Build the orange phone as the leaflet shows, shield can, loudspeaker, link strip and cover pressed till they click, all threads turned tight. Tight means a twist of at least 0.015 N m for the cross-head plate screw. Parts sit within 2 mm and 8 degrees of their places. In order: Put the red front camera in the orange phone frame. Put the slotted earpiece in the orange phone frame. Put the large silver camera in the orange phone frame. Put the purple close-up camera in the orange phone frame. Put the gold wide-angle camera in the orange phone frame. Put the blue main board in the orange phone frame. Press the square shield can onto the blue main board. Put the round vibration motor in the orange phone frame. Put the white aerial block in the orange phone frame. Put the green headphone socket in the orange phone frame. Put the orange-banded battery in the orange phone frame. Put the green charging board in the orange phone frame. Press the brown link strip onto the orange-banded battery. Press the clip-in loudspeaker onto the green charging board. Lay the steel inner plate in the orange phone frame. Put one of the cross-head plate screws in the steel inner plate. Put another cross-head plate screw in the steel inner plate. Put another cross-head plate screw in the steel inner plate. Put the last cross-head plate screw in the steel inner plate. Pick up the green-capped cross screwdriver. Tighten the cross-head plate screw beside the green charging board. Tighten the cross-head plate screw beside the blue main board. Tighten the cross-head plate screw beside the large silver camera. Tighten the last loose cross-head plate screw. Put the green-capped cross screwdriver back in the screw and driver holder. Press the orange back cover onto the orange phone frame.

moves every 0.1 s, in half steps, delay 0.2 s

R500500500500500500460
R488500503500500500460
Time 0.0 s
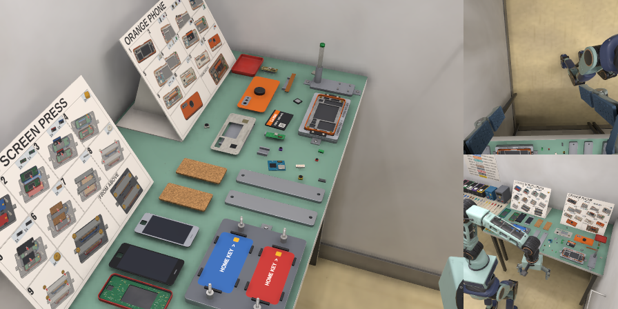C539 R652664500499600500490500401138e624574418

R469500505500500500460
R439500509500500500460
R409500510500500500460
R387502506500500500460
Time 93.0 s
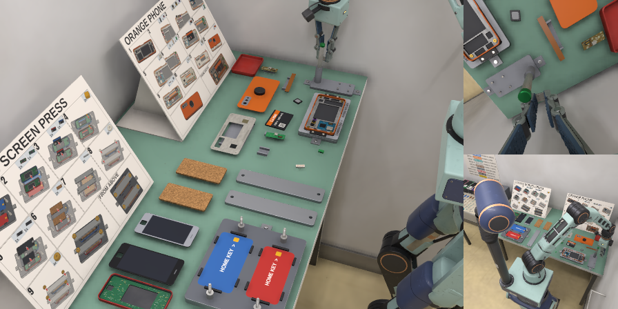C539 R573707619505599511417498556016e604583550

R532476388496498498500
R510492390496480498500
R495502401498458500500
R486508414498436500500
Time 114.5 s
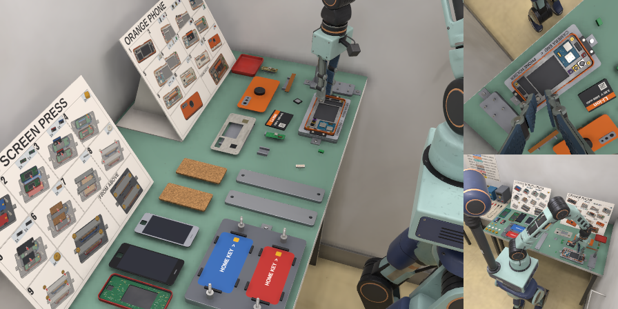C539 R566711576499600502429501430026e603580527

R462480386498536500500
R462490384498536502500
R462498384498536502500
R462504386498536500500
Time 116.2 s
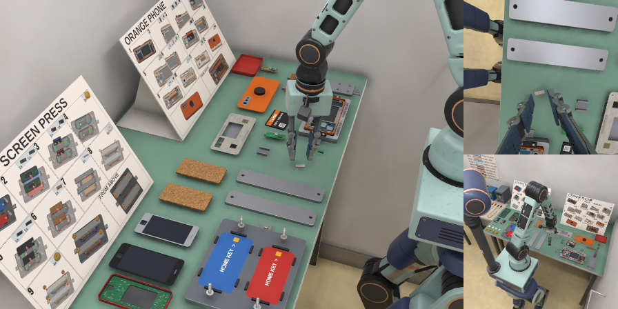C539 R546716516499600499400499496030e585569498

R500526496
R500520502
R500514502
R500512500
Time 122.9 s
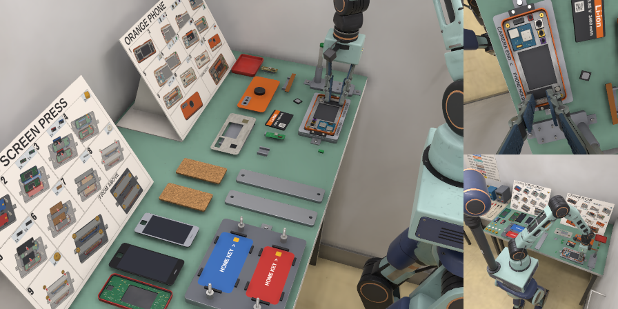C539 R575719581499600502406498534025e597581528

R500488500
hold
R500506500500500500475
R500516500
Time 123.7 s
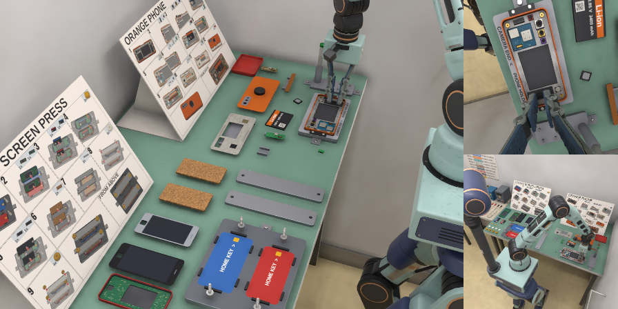C539 R575720581499600502406498534008e597582528

hold
R500486498500500500517
R499470494
R491454471500502500500
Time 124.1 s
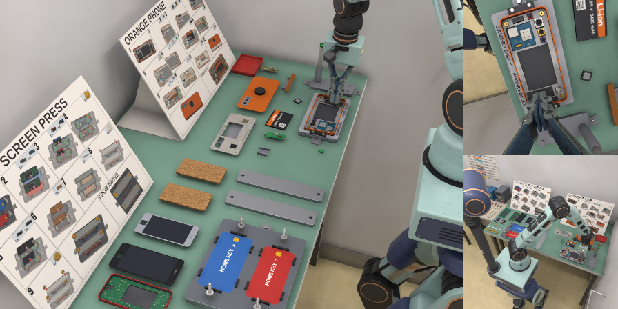C539 R575720581499600502406498534000e597582528

R481448442498506500500
R473456415498506500500
R471474399498506500500
R470488391498506500500
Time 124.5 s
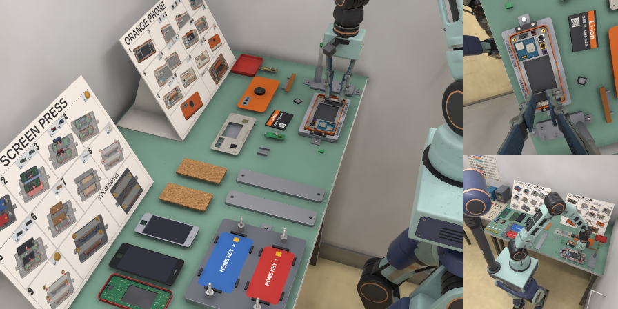C539 R573711575499600502407498536023e598575520

R468496389498506500500
R466506391498506500500
R469516399496506502500
R475528417496506502500
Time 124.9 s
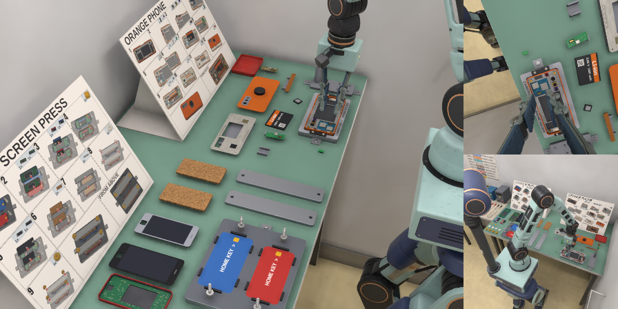C539 R566708551499600502409499540023e596568505

R485532446
R492530475498502500500
R499524492e490512519
hold
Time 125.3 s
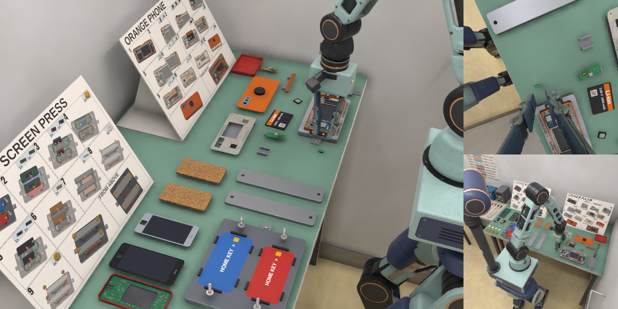C539 R561713533499600500410499544023e592567500

R502504502
hold
hold
hold
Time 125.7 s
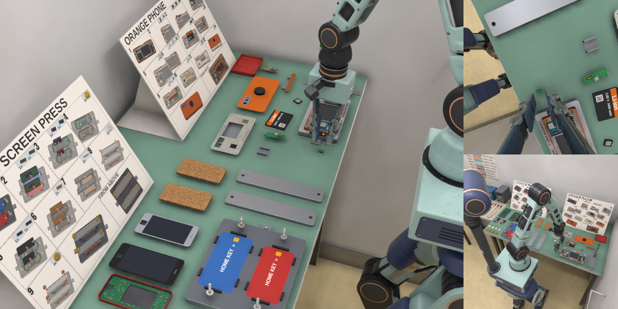C539 R561716532499600500410499545023e590569502

hold
R497506488500496500500
R496516480500494500500
R497524484
R501526494
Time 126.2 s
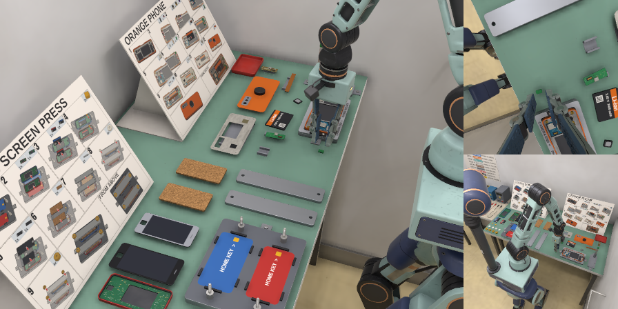C539 R560717531499600500410499543023e590569502

R500520500
R500514500
R500512500
R500512500
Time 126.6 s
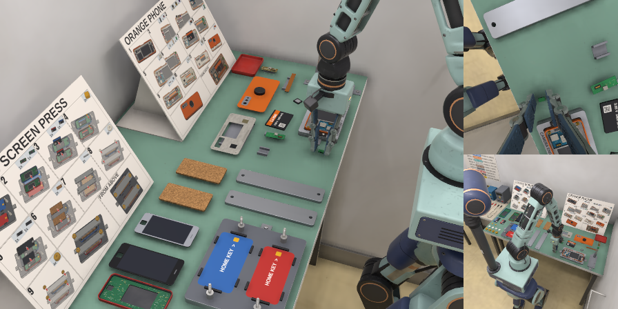C539 R560722529499600500409499542023e586571505

R500508500
hold
hold
R500500500
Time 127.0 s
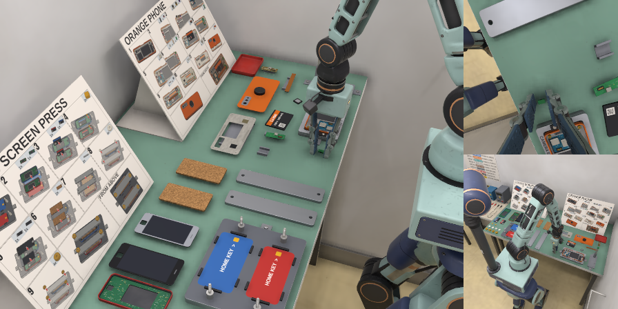C539 R560724529499600500409499542023e585572506

R500498500
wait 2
R500500500500498500487
hold
R500500500500500500500
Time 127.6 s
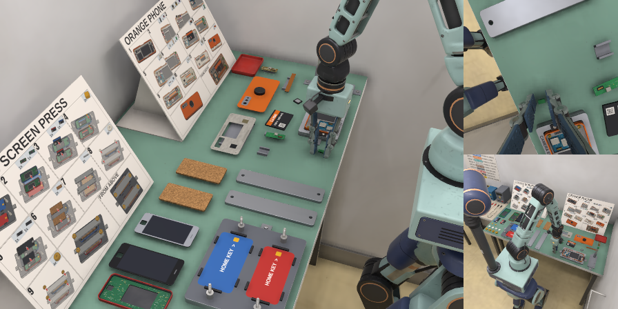C539 R560724529499600500409499542023e585572506

hold
hold
R500500500500500500496
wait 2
R500484502
R501466508
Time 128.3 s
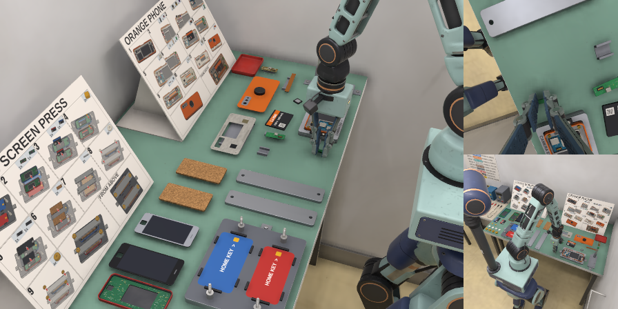C539 R560724529499600500409499542013e585572506

R507450535500498500500
R512448565
R516458594498496500500
R518472610500494498500
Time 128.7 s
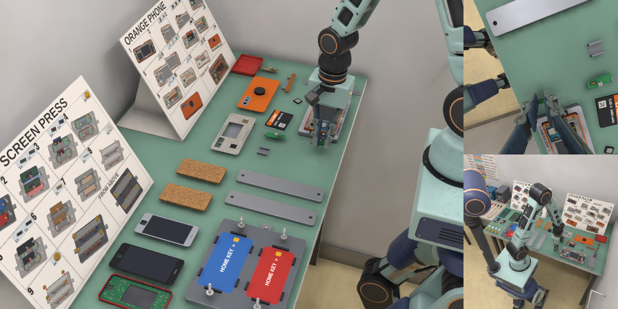C539 R560717533499600500409499541013e590569503

R520486618
R519496620502496500500
R521506622502496500500e510536567
R520514614502496500500
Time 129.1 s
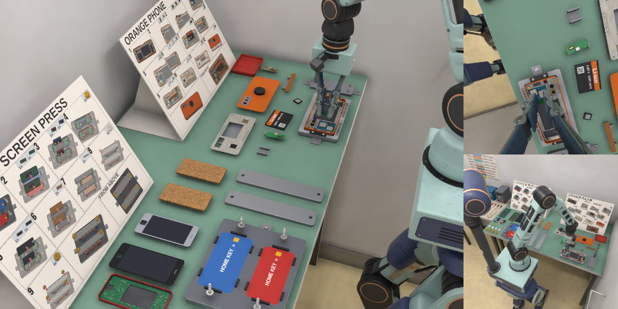C539 R564710555499600499408500538013e595571510

R516524592502496500500
R510532563502496500500
R505530531
R503524510
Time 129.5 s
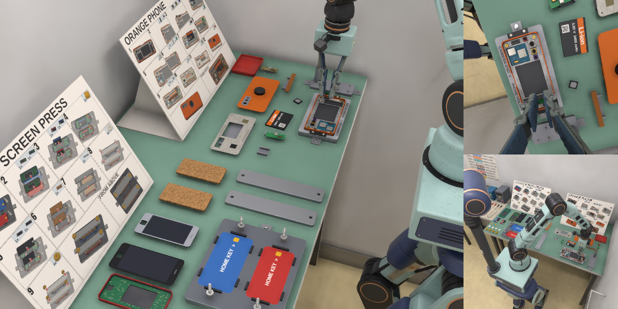C539 R569713580499600499406499535013e596580525

R500514500
hold
hold
hold
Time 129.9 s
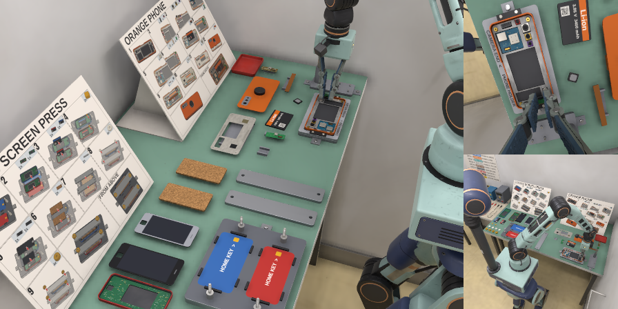C539 R570718584499600500406499534013e596584529

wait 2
R500502500
R500504500
R500504500
hold
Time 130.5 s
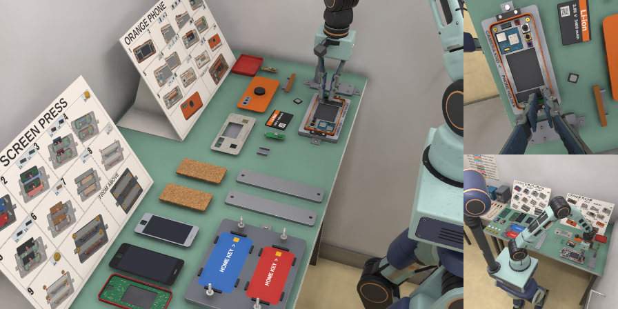C539 R570719584499600500406499534013e595584529

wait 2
R500502500
hold
R500500500500500500510
R500500500500500500504
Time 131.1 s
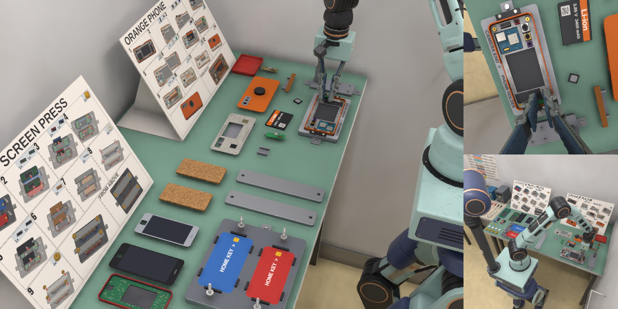C539 R570719584499600500406499534013e595584530

hold
hold
R500500500
R500492500
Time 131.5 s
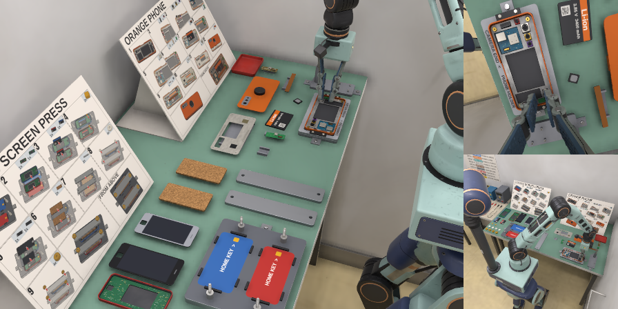C539 R570719584499600500406499534017e595584530

R500488500
R500492500
R500498500500500500483
R500508500
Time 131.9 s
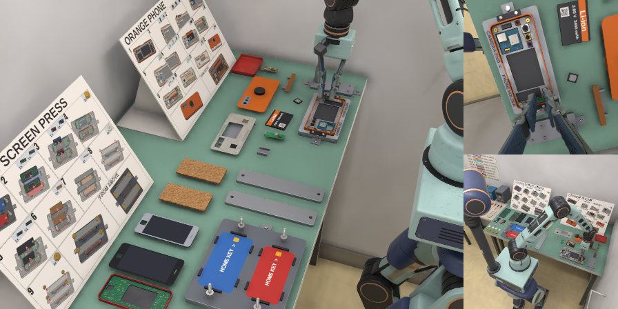C539 R569718584499600500406499534017e596583529

R500516500
R500516500
R500510502
hold
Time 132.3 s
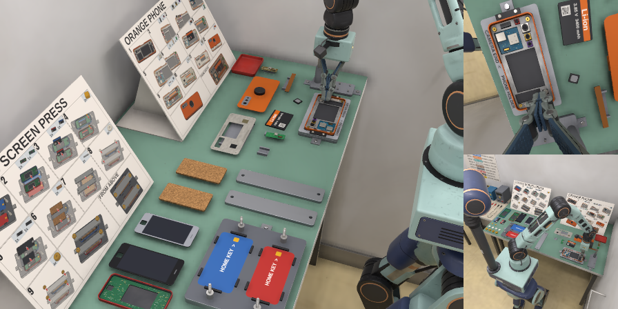C539 R570720584499600500406499534000e595584530

hold
R500486500500500500540
R494470495500500500540
R472456481500502500540
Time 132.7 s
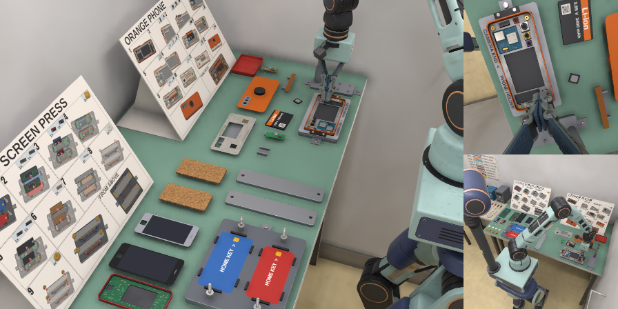C539 R569720584499600500406499534000e595585530

R445452465500504500540
R418462453500506500540
R405480441500506500530
R401498439500506500500
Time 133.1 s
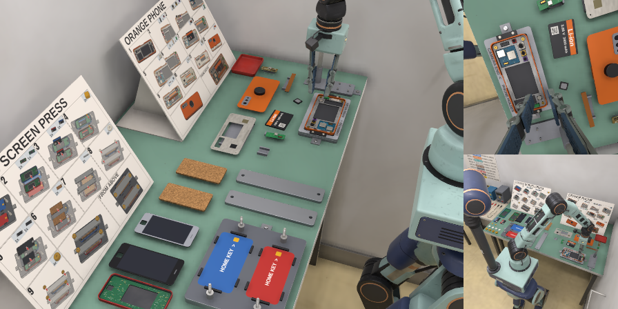C539 R561711579499600500407499536038e593580524

R405508441498506500500
R426520455498504500500e461516492
R449528469500504500500e470516499
R473528484
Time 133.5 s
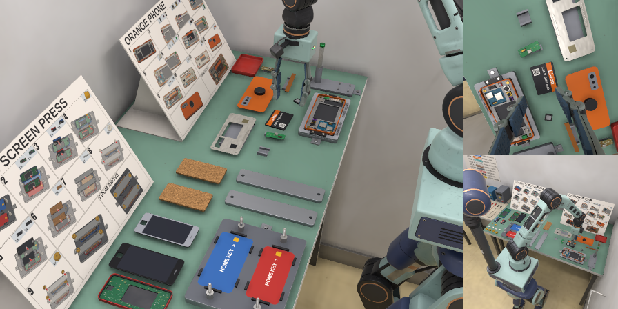C539 R540710566499600500409499541060e583580517

R491522493
R500512500
hold
hold
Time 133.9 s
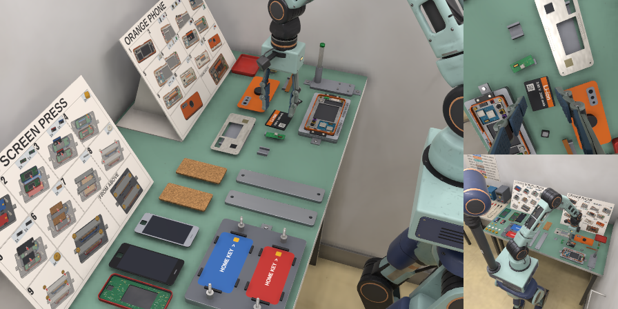C539 R535716563500600500409500542060e578583517

hold
R502510498500500500506
R502520496
R502526496
R502526498
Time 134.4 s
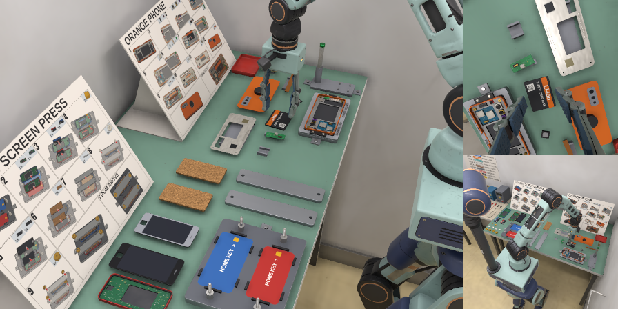C539 R535717562499600500409499542060e578583518

R500522500
R500516500
R500512500
R500512500
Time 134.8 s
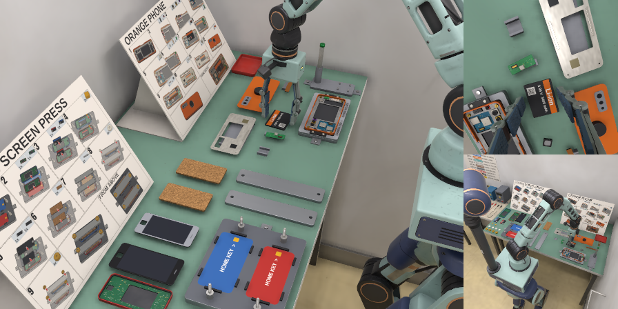C539 R536722562499600500409500542066e576586520

hold
R500504500
hold
hold
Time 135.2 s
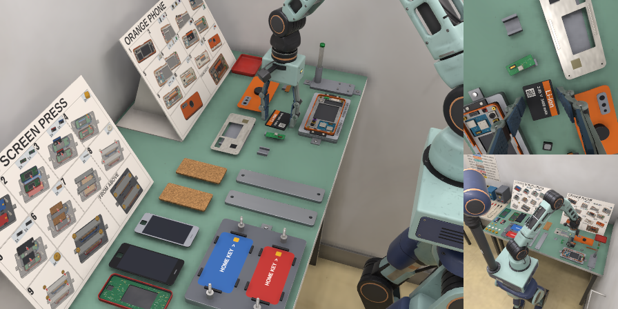C539 R536724562499600500409499542066e575587520

R500500500
R500498500
hold
R500498500500500500486
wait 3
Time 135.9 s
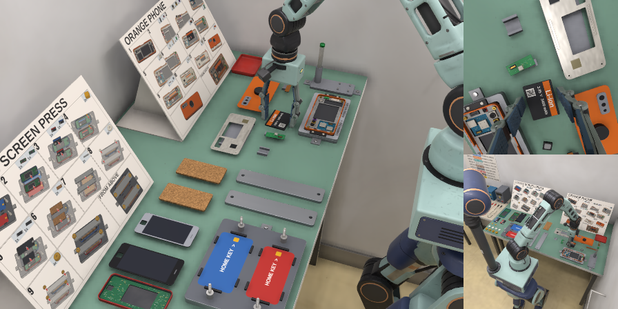C539 R536724562499600500409499542066e575587520

hold
hold
R502482500500498500496
R512466501
R544456506500498500500
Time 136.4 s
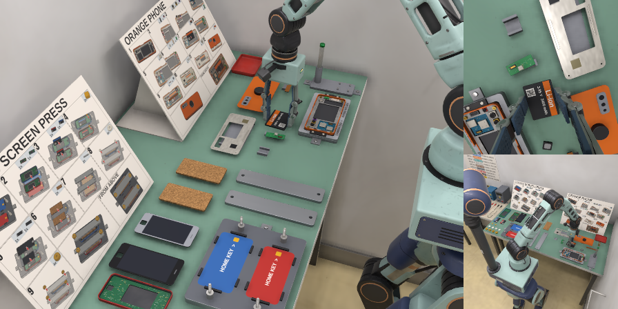C539 R536724562499600500409499542055e575587520

R579460513500496500500
R605472519500492500500
R613490520498492500500
R599508517498494500500
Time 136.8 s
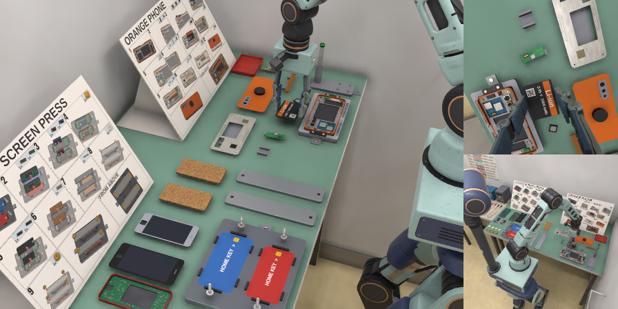C539 R542716563499600500408499540055e583580517

R573518513498494498500
R539524508
R512524503
R500514500
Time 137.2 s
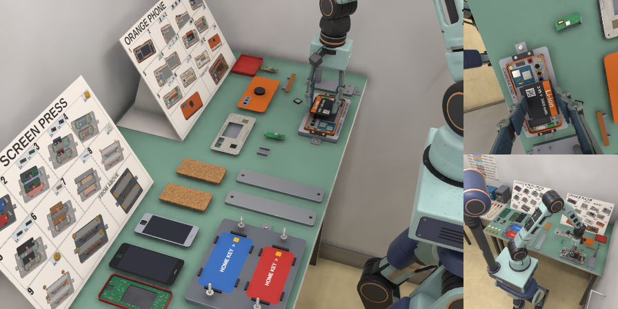C539 R566716567498600499406499535055e594577520

R498504500502500500500
hold
hold
R502500500
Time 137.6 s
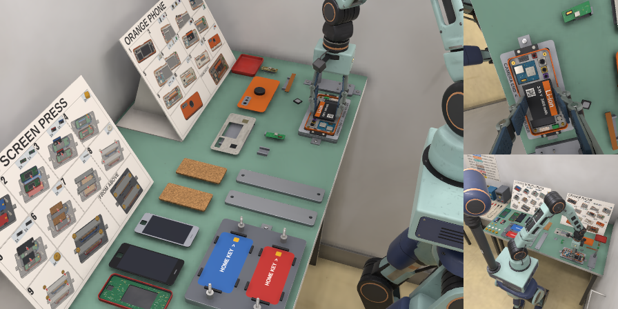C539 R567719567499600500406499534055e593578522

R502500498502500500500
hold
hold
hold
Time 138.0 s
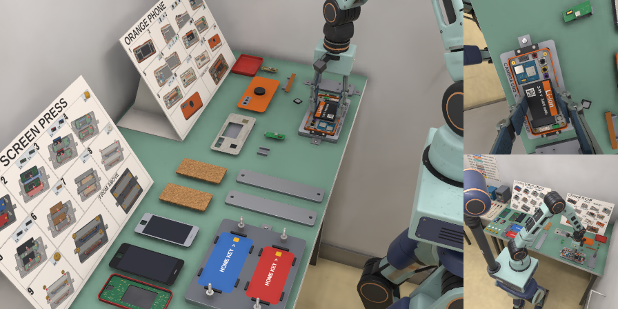C539 R568719567499600501406499534055e593578521

hold
R500502500
hold
R500500500500500500510
R500500500500500500505
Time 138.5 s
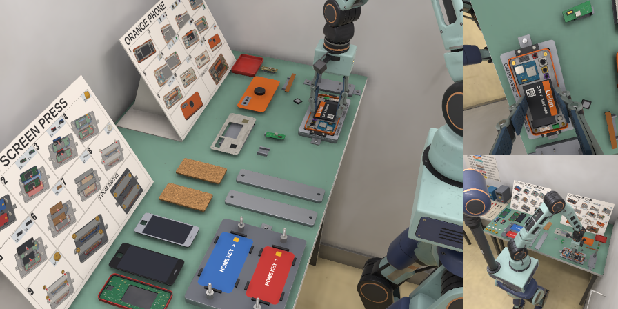C539 R568720567499600501406499534055e593578521

hold
hold
R500498500
R500492500
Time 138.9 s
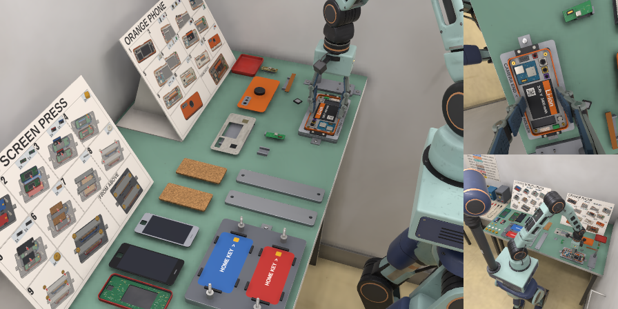C539 R568720567499600501406499534060e593578521

R500488500
hold
R500498498500500500466
R500504500
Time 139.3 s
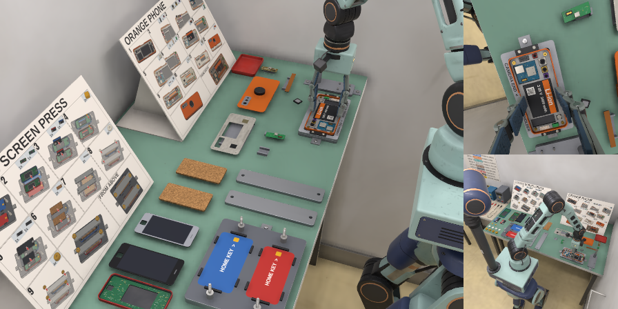C539 R567718567499600501406499534060e594577521

R500508500
R500510500
R500508500
hold
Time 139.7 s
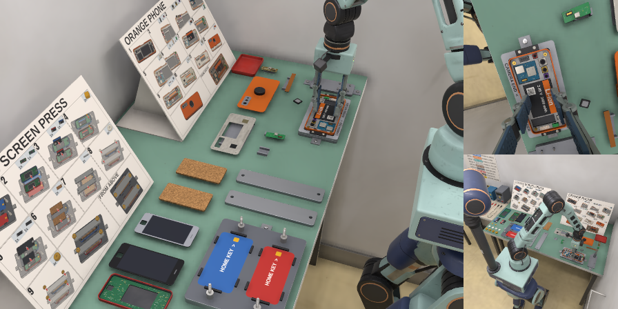C539 R568719567499600501406499534036e593578521

hold
R500486500500498500489e512492495
R498468500500492500500
R483454490500470500500
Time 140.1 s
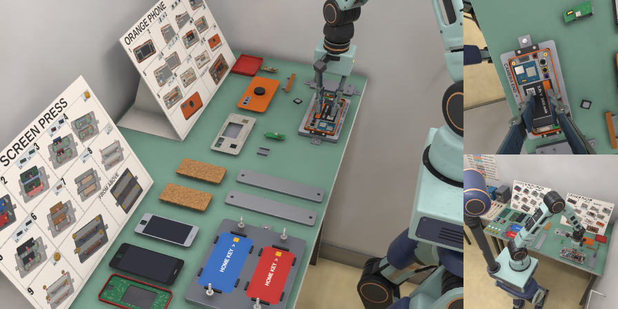C539 R568719567499600501406499534026e593578521

R464452481500446500500
R448460473500434498500
R436472470498428498500
R427482465498426500500
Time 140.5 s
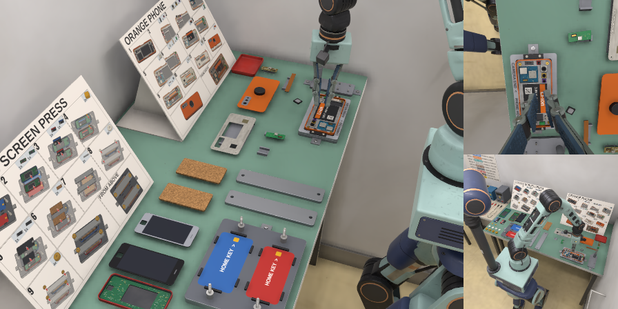C539 R562709564499600501400499506015e596574517

R425488463500428500500
R425494461500426500500
R425498463498426500500
R429506466498428500500
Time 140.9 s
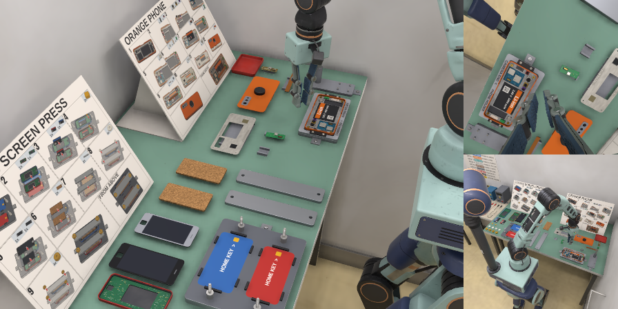C539 R546705557499600501413500451015e594573514

R433510468500428500500e480522520
R446516473500436500500
R460520480500444502500
R477524490500464502500
